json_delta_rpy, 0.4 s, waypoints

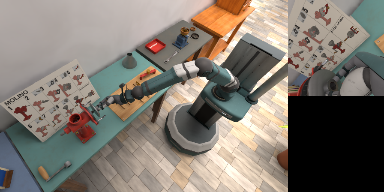R 770 -425 162, 100 -4 -2, -5 -75 -66, 11, tips 14 30 124, 15 66 125, 7 45 63. Base. Camera 943 3 944, -44 -34 -83, -70 71 9

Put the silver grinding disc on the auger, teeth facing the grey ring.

{"arm": {"position": {"x": 8.8, "y": 0.6, "z": 2.2}, "rotation": {"roll": 0.4, "pitch": -0.1, "yaw": 0.1}, "grip": 0.00, "thumb": {"thumb_x": 4.4, "thumb_y": 22.8, "thumb_z": -7.8}, "index": {"index_x": 4.1, "index_y": -22.3, "index_z": -7.6}, "middle": {"middle_x": 0.0, "middle_y": 0.1, "middle_z": 0.1}}, "base": {"forward": 0.1, "left": 0.0, "turn_left": 0.0}}
